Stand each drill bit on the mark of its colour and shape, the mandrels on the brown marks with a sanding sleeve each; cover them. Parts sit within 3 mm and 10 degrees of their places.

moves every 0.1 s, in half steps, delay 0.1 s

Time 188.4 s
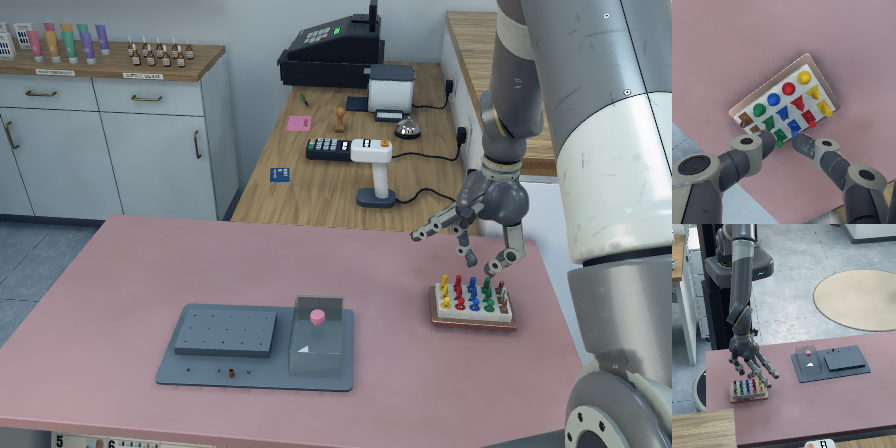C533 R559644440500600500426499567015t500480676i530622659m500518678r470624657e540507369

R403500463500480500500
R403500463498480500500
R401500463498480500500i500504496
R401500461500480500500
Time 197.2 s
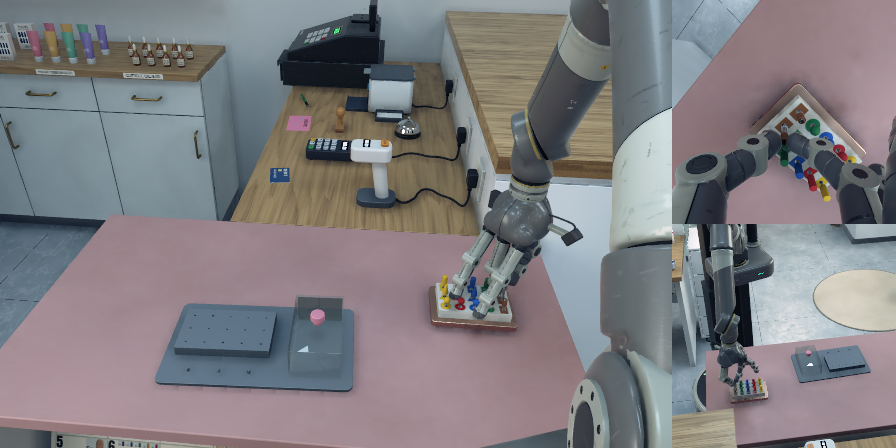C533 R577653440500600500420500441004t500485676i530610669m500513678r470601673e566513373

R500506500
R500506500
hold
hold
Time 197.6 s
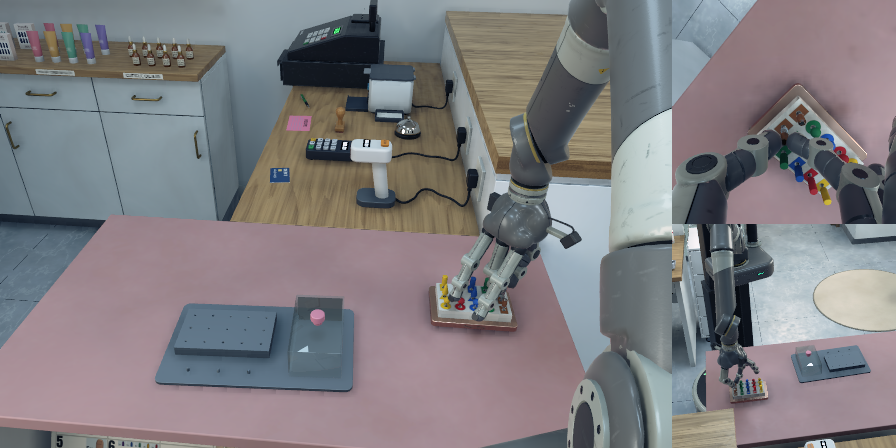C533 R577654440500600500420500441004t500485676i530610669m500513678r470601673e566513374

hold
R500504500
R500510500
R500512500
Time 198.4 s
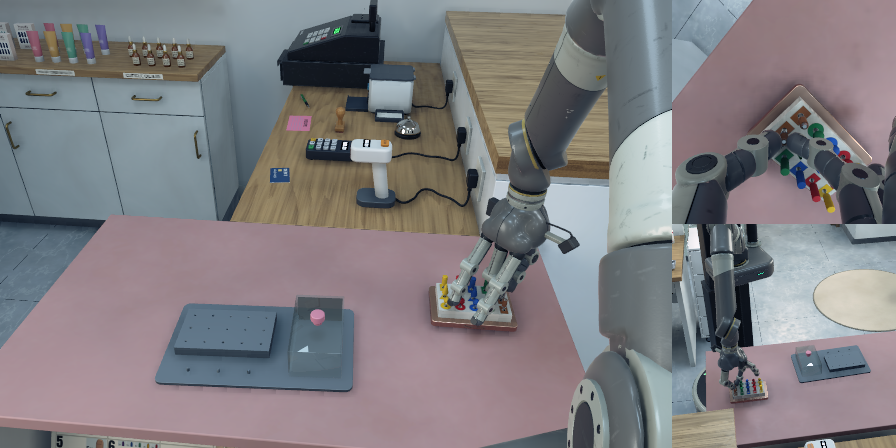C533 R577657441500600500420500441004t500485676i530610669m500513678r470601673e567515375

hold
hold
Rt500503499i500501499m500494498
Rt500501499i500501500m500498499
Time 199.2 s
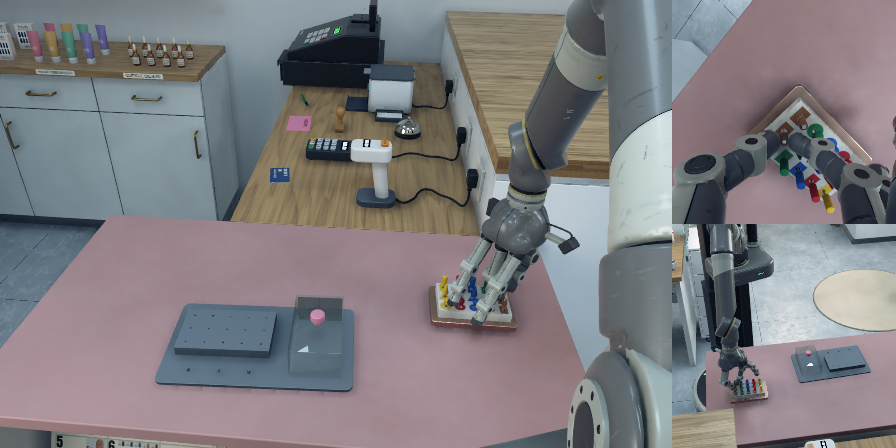C533 R577657440500600500420500441009t500483676i530609669m500515678r470601673e567515375

Rt500497500r500503498
Ri500508494r500513492
R500498500t500499500i500512491r500516490
R500486500i500512491r500514491
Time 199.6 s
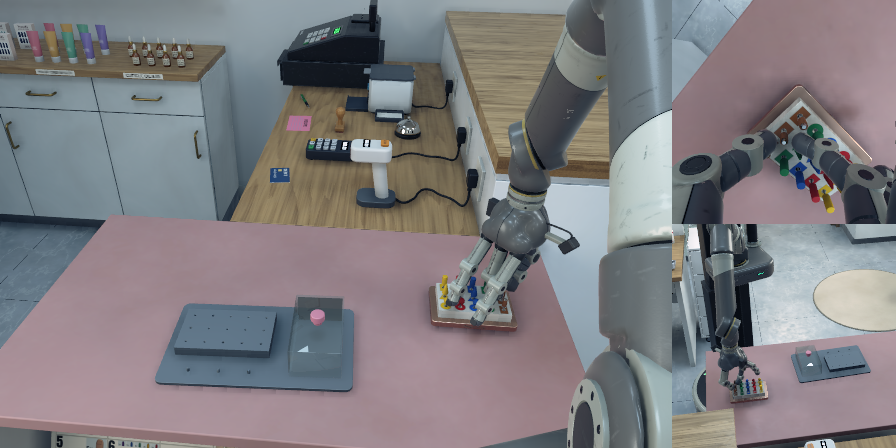C533 R577657440500600500420500441015t500480676i530616664m500518679r470611667e567515375

R498470500i500508493r500511492
R492450497r500508493
R479440494i500503497r500506495
R450442487i500505496
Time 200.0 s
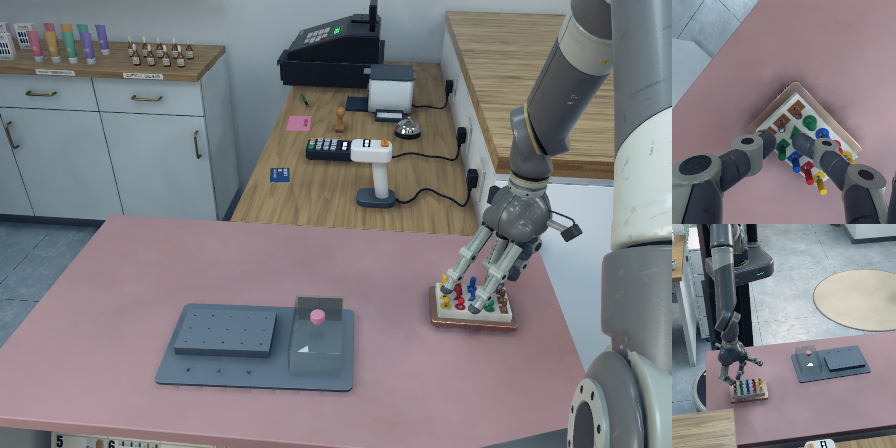C533 R575647440500600500420500441015t500480676i530620661m500518679r470622659e565508370

R423454478500500500500i500503497
R411470476i500504496
R407484474i500502498
R405494474e446482486
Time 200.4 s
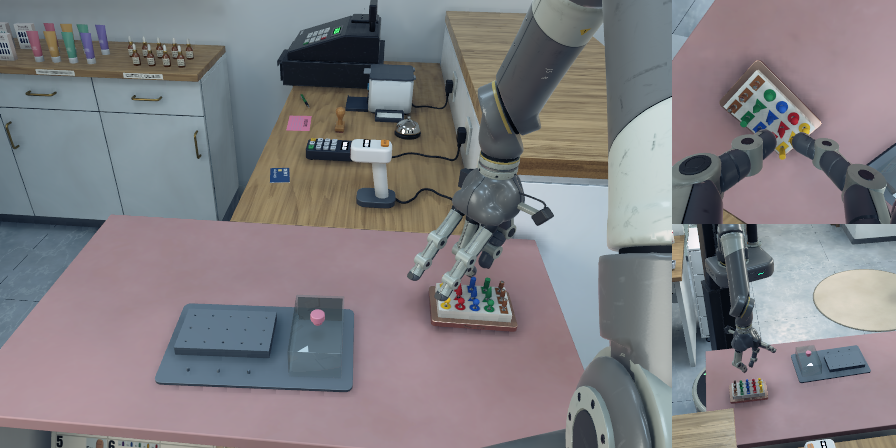C533 R556640435500600501419500441015t500480676i530624657m500518679r470624657e556501364

R402498473
R400498473
R402500473
R403500475
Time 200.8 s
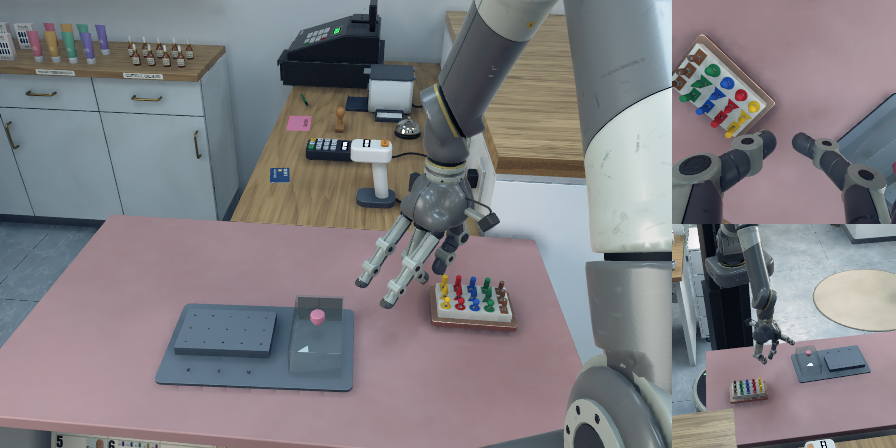C533 R535639429500600500419500441015t500480676i530625656m500518679r470624657e544498362

R403500475
R402500473
R404500472
R411500476
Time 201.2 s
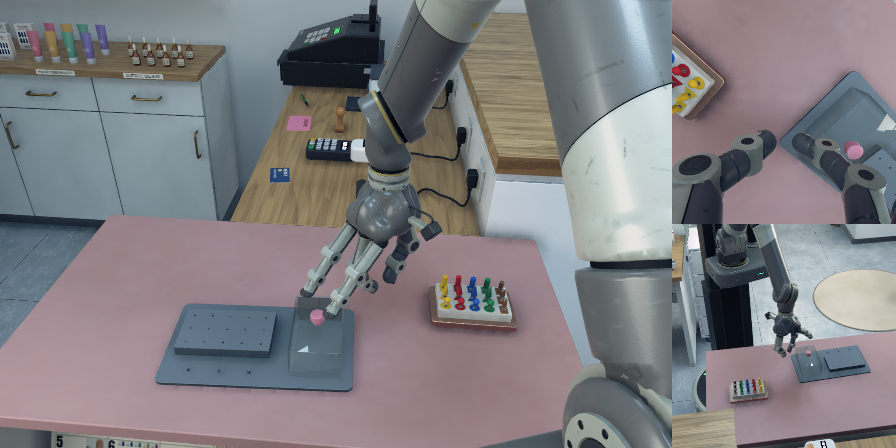C533 R513640423500600500419500441015t500480676i530625656m500518679r470624657e534498359

R417500477
R427500480e459504491
R438504483
R452510487
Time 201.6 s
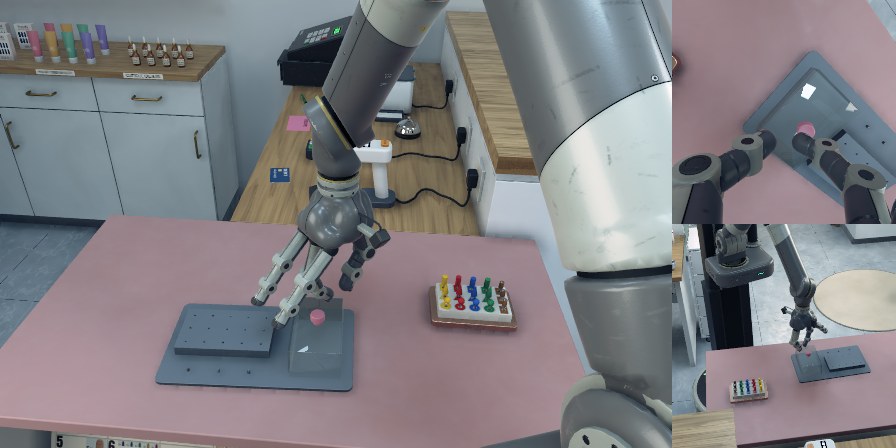C533 R497640419500600500419500441015t500480676i530625656m500518679r470624657e526499357

R467514492
R483516496
R494514499
R500508500
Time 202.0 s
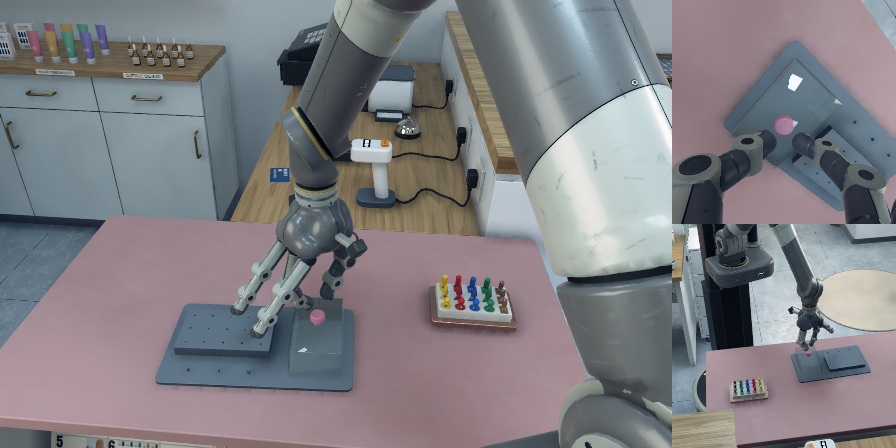C533 R492643418500600500419500441015t500480676i530625656m500518679r470624657e523501359

R500502500
hold
hold
R502504498t500496500m500503499
R504508498t500488500m500511499
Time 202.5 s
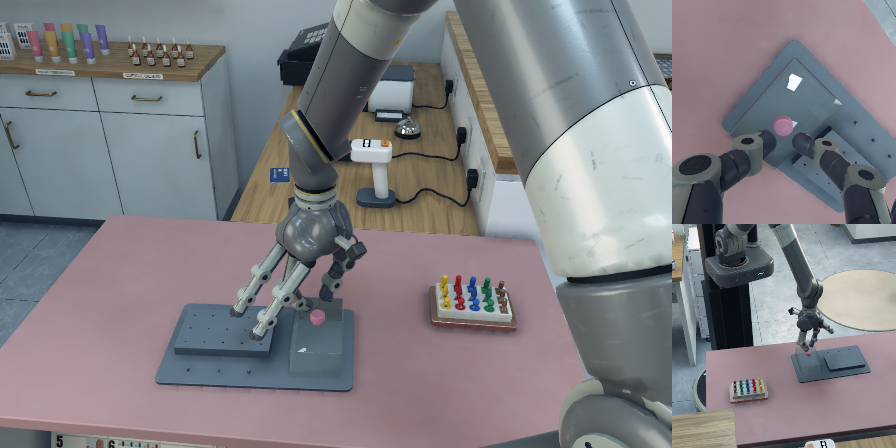C533 R492643417500600500420500441015t500480676i530625656m500518679r470624657e523501359

R502510500m500511500
R500514500
R500520500
R500522500m500501500
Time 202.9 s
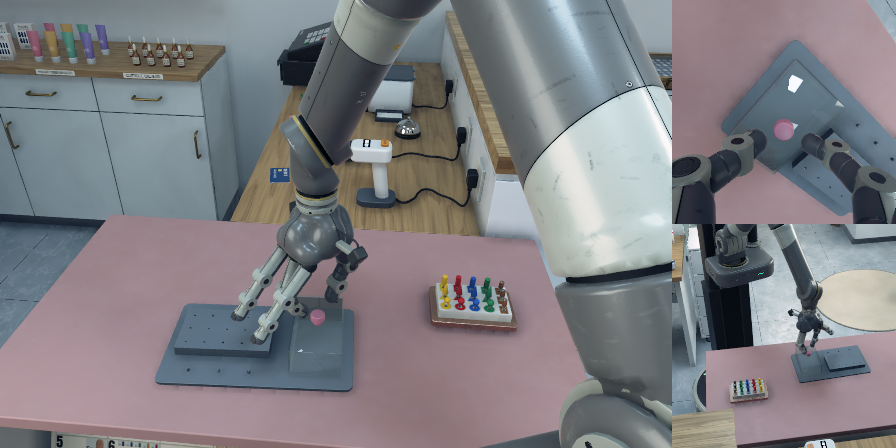C533 R492646417500600500420500441037t500469676i530625656m500529678r470624657e522503360

R500522500
R502522500
R500516500
R500508500
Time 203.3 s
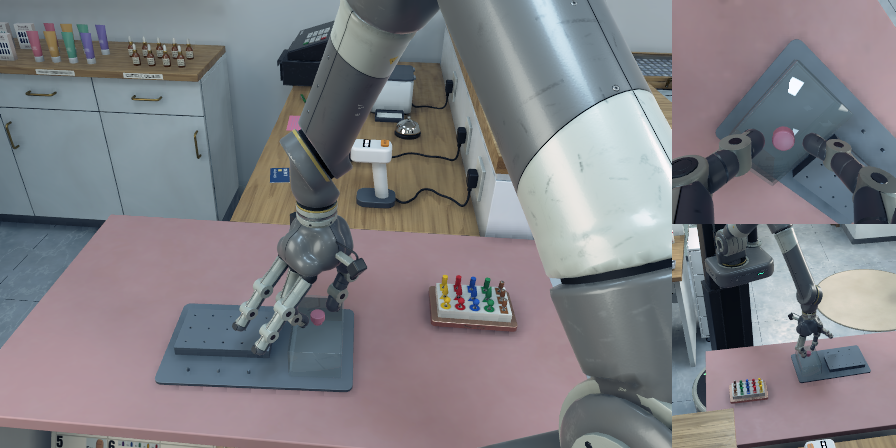C533 R493651417500600500420500441038t500468676i530625656m500529678r470624657e521505363

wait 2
R500500500
hold
Rt500504500m500496500
Rt500508500m500493500
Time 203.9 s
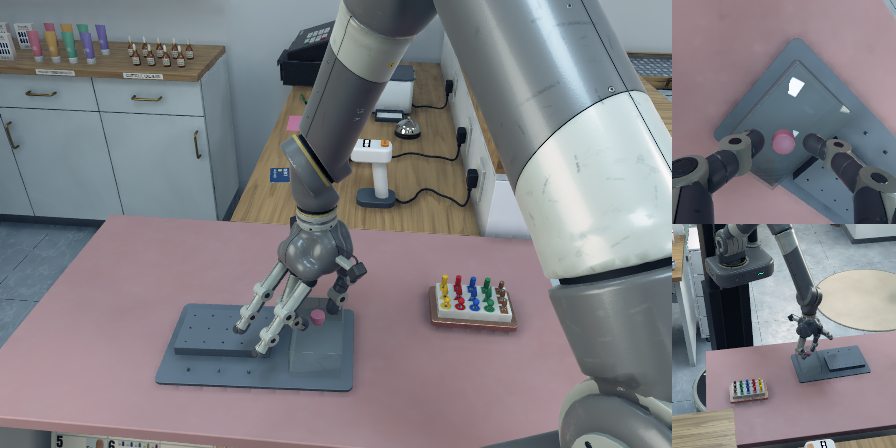C533 R492652417500600500420500441037t500469676i530625656m500529678r470624657e521505363

Rt500504499i500498502m500494498r500499501
Rt500502500i500499500m500497500r500501500
Rt500505500m500496500
Rt500504500i500501499m500497501
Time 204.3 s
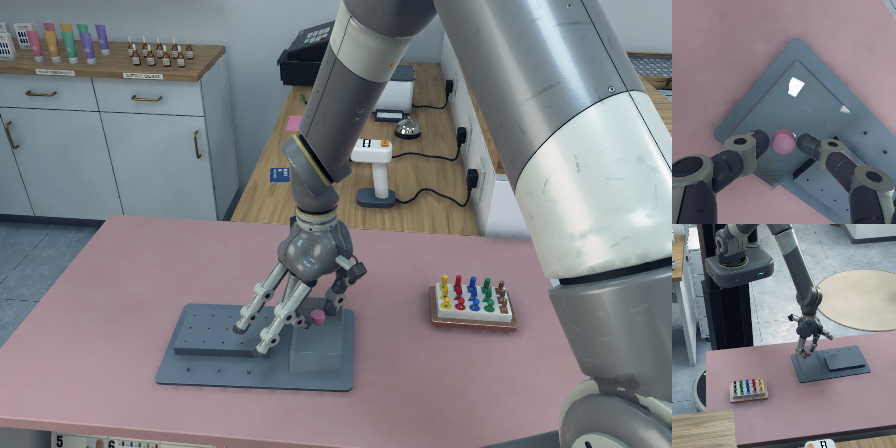C533 R492652417500600500420500441026t500474676i530623658m500523678r470625657e521505363

Rt500504500m500496500
Rt500503499i500500501m500495498r500499500
Rt500508497i500495504m500487495r500497503
Rt500513495i500493506m500480492r500494505
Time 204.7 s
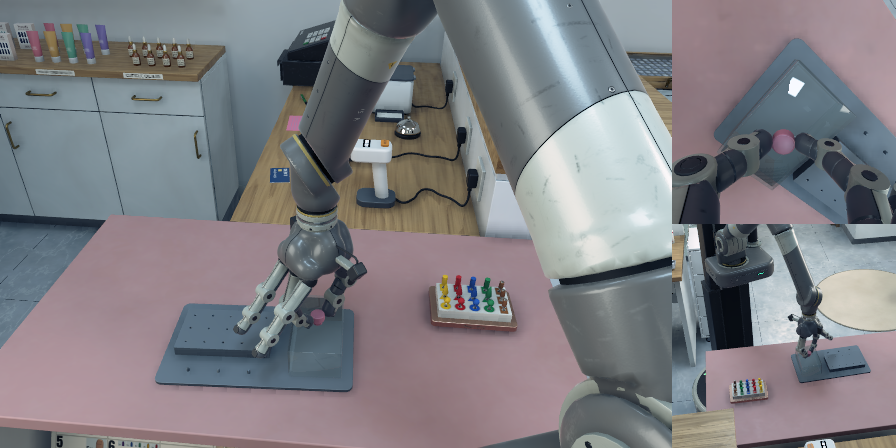C533 R492652417500600500420500441019t500477675i530624658m500519677r470621660e521506363

R500498500t500513495i500493506r500492506
R500484500500504500500t500514495i500492506m500481492r500492506
R502468502500508500500i500492506r500492506
R510454503500518500500i500492506r500492505
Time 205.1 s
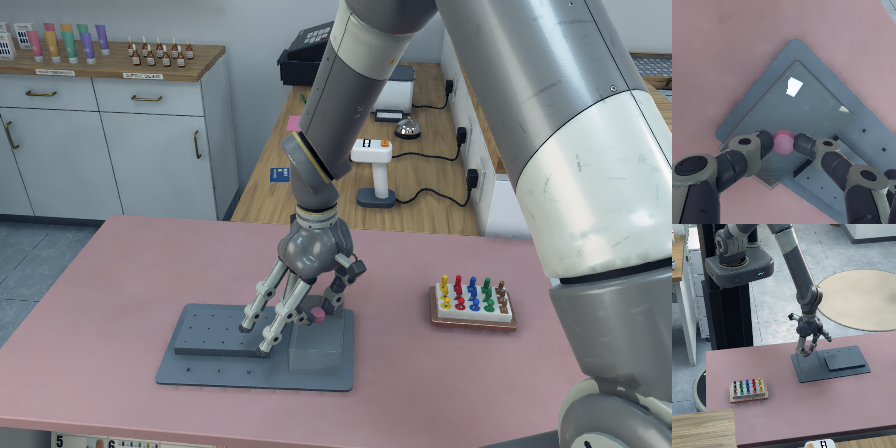C533 R493649417500600500418500443017t500478675i530614666m500518677r470612667e522504361

R521446506500530500500i500492505r500493505
R534448512500536500500i500492505r500495503
R544458515500536500500i500492505r500496502
R550470519498534500500i500492504r500499500
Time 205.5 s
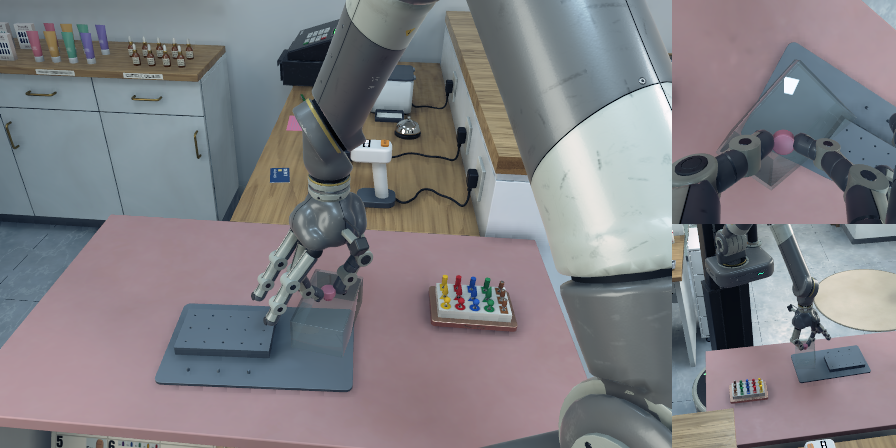C533 R499638420500600501406500465017t500478675i530605672m500518677r470604672e525498356

R557478520498536500500r500498501
R559484520500536498500i500496502r500496502
R559488520500534498500i500496502
R559492522500534500500e510500503
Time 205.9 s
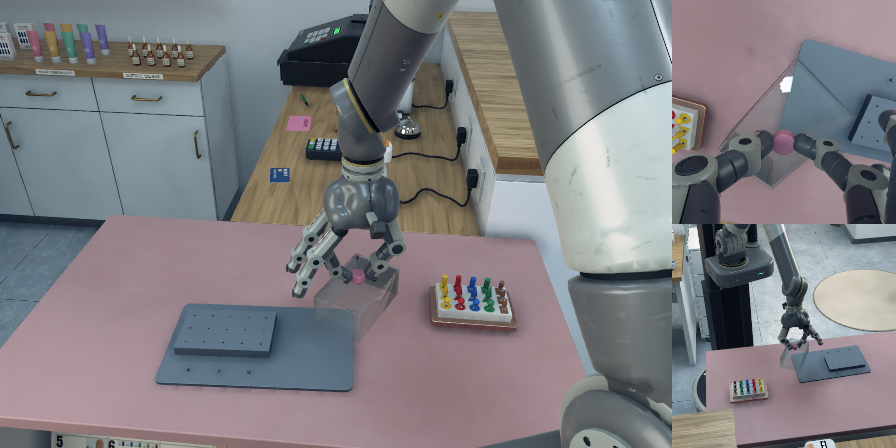C533 R512634424500600500400500492017t500478675i530598675m500518677r470601674e529496356

R561494521500536500500r500497501
R559496520500536500500
R561498521500534500500i500499500r500497501
R561500521500534500500r500496501
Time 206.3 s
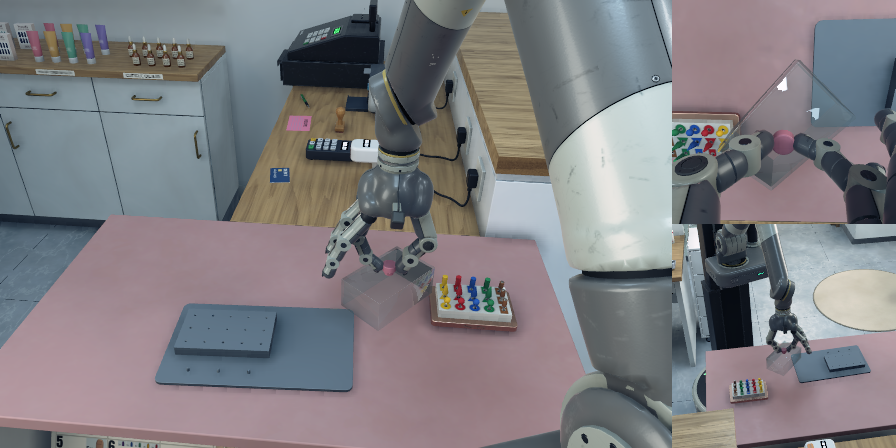C533 R525634429500600500402500519017t500478675i530595676m500518677r470597675e532497357

R561500521500536498500
R561500521500536498500
R559498522500534500500
R559498522502534500500
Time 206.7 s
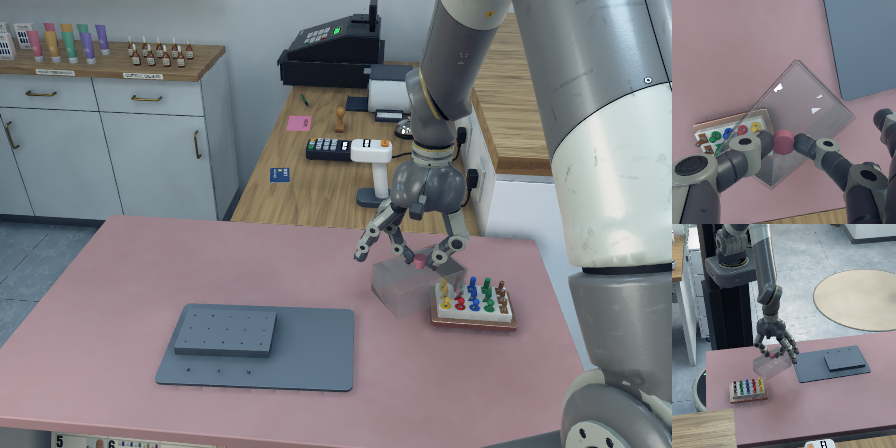C533 R538634433500600500411500545017t500478675i530595676m500518677r470594676e535499360

R561500519502536500500
R559500520500536500500
R561500521500534500500
R561500521500534500500
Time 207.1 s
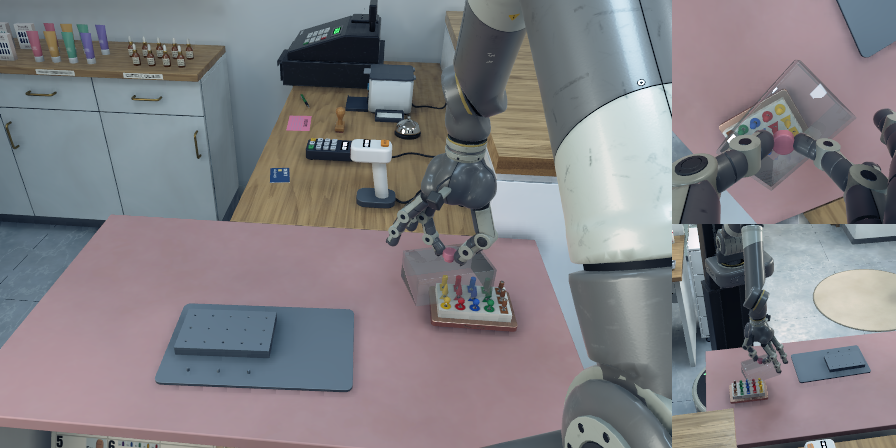C533 R551634438500600500426500567017t500478675i530595676m500518677r470594676e539501364

R559500520500534500500e508516517
R548504517502530500500
R538508512502522500500
R523512507500512500500
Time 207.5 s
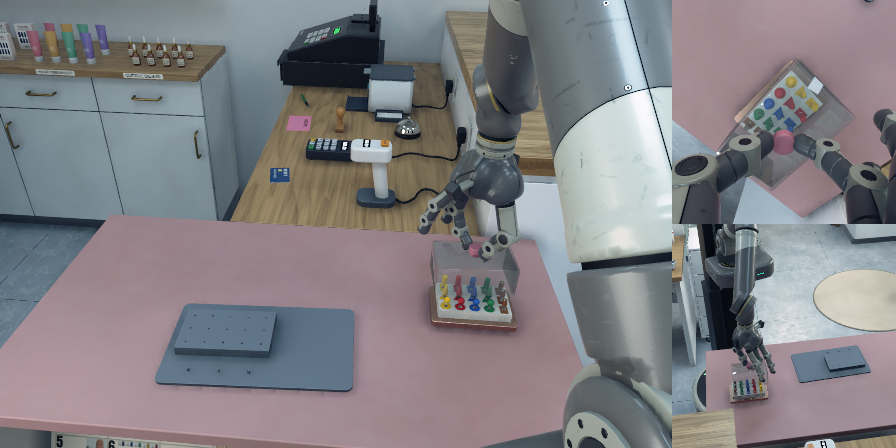C533 R562635442500600500443500582017t500478675i530595676m500518677r470594676e541504367

R511512505
R502508502500502498500
hold
R500498498
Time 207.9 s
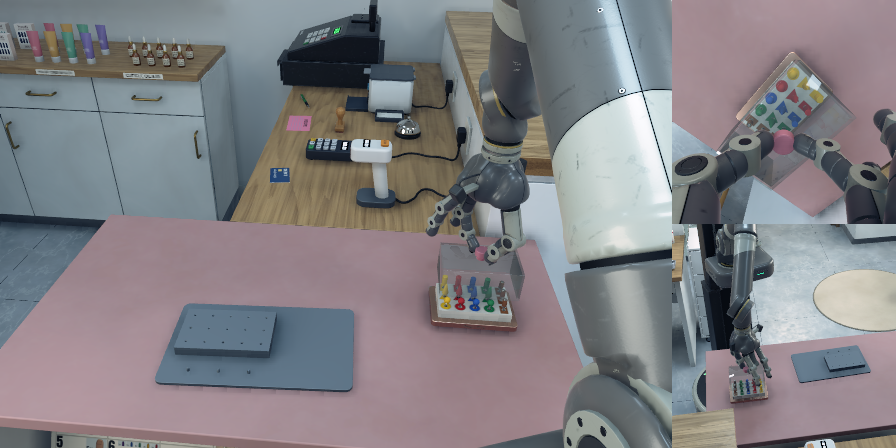C533 R564637442500600500445500584017t500478675i530595676m500518677r470594676e541506369

hold
R500500500
R500510498
R500520498500498502500
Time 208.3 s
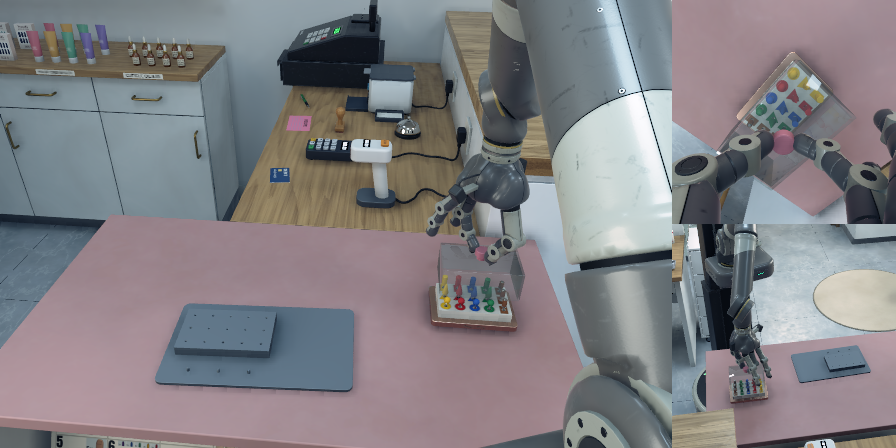C533 R564638442500600500445500583017t500478675i530595676m500518677r470594676e541506369

R500528498
R500530500
R500524500
R500514500
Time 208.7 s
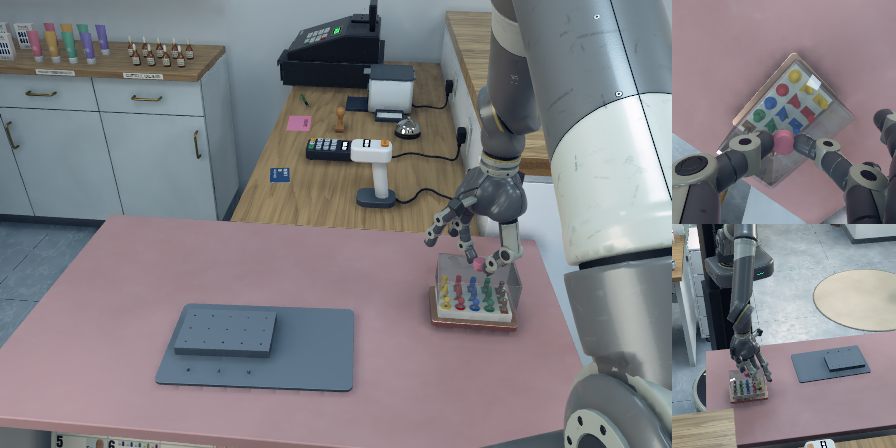C533 R564644442500600500444500583017t500478675i530595676m500518677r470594676e542509372

R500506500
hold
hold
hold
R500500500
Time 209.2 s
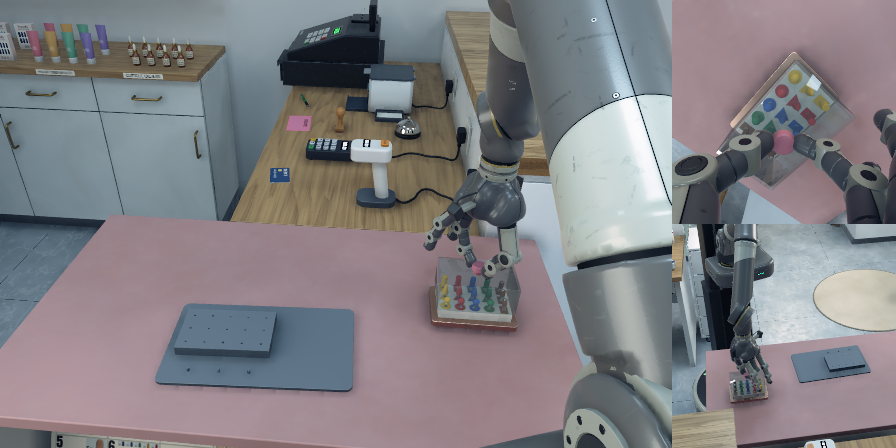C533 R564645442500600500444500583017t500478675i530595676m500518677r470594676e542510372

R500504500
R500508500500502500500
R500510500
R500510500
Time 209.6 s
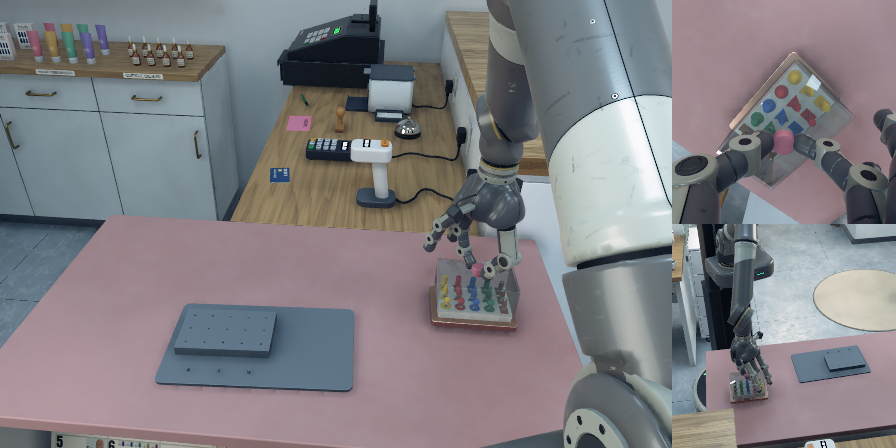C533 R564646442500600500445500584017t500478675i530595676m500518677r470594676e542510373

R500508498
R500508498
R500508500
R500508500
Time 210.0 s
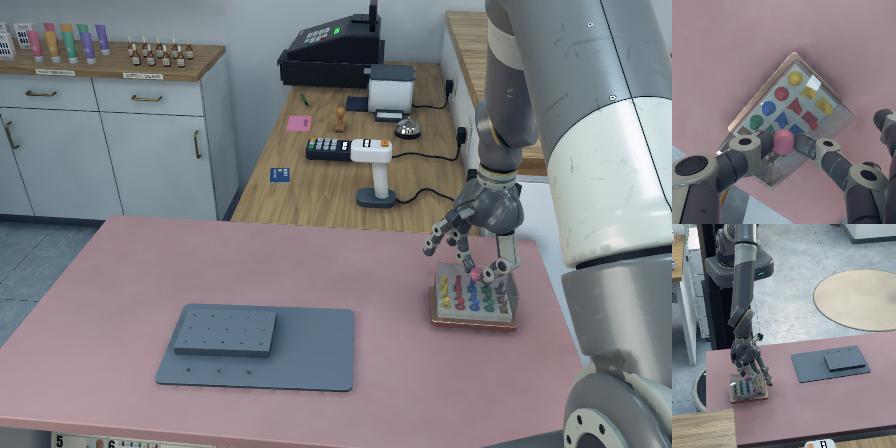C533 R564649442500600500445500583017t500478675i530595676m500518677r470594676e542512374

R500508500
R500506500
hold
hold
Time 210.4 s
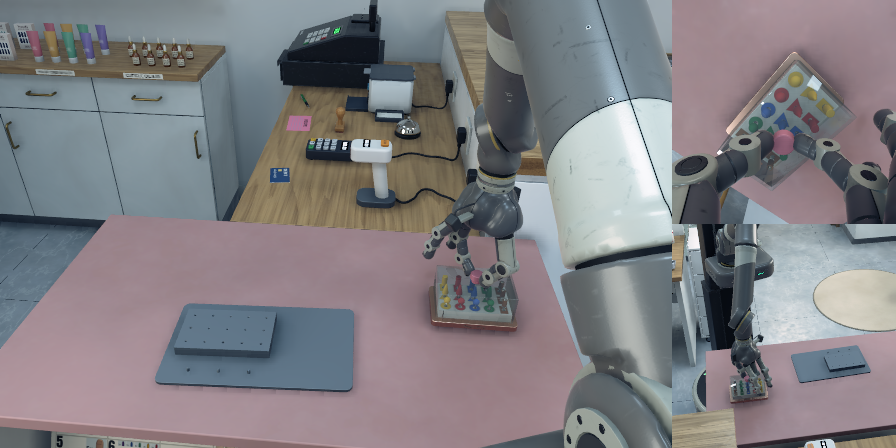C533 R564650442500600500445500583017t500478675i530595676m500519677r470594676e542512374

R500502500t500510497m500486495
Rt500503499m500495499
Rt500499500m500501500
Rt500498500m500502500
Rt500497500m500503500
Rt500496500m500504500
Rt500492500i500514492m500508500r500513493
Rt500494500i500520489r500517491
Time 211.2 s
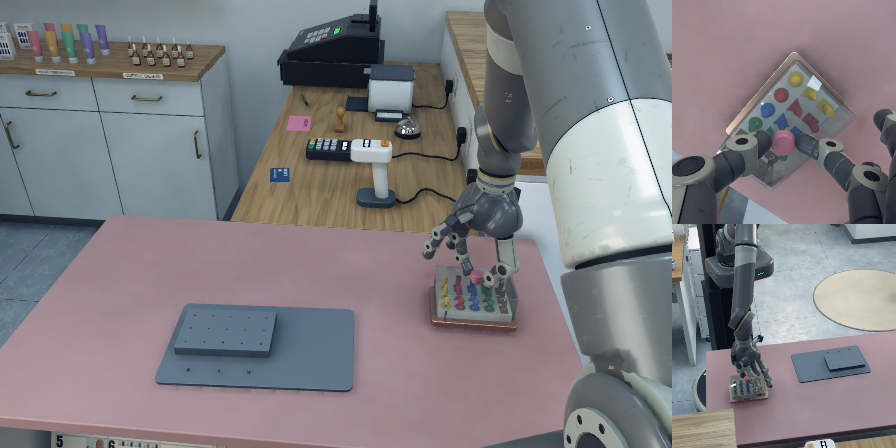C533 R564650442500600500445500583026t500474675i530595676m500523677r470594676e542512374

Ri500520488r500522488
Ri500516489r500514491
R500498500i500511492r500512491
R500488500i500507494r500505496
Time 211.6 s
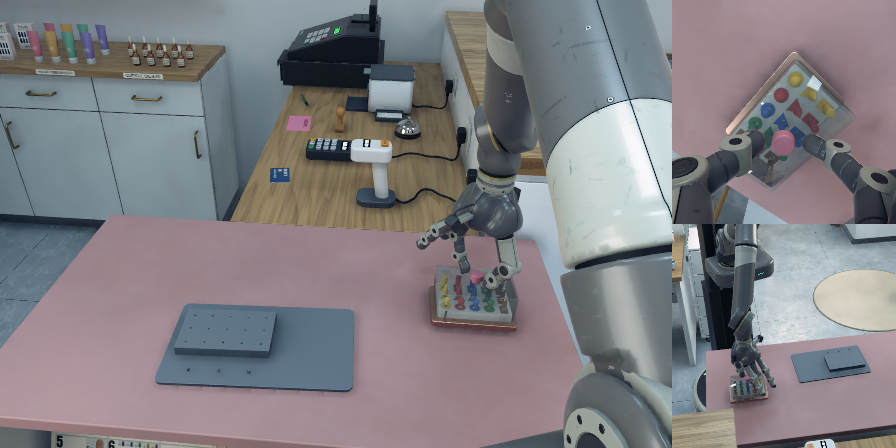C533 R564650442500600500445500583037t500469675i530619662m500529678r470617664e542512374

R500474500i500503497r500509492
R502456500i500503498r500505496
R502442500r500503497
R500434500i500503497
